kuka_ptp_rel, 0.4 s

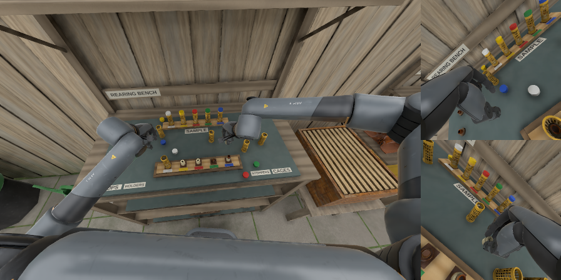R joints 80 58 -91 107 -130 49 -111, 528 -55 90, 0 0 -100, 96 29 0, 8, tips 17 35 124, 25 59 125, 6 59 125, -13 42 57. L joints -7 45 -12 132 21 -77 39, 484 289 109, 0 -1 -100, -100 -7 0, 18, tips 17 -22 124, 26 -70 125, 6 -44 75, -13 -41 67. Torso joints 734. Base. Head 3 53. Camera 124 4 621, 60 3 -80, 5 -100 0

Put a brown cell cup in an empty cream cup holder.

R: PTP_REL {A1 0.02, A2 -4.98, A3 0.94, A4 8.60, A5 -5.55, A6 7.01, A7 7.21}
R: GRIP(0.0)
R: SET_ring({ring_x -0.1, ring_y 1.2, ring_z -1.0})
L: PTP_REL {A1 -5.58, A2 4.59, A3 12.25, A4 -6.76, A5 12.32, A6 8.26, A7 -10.39}
L: GRIP(18.8)
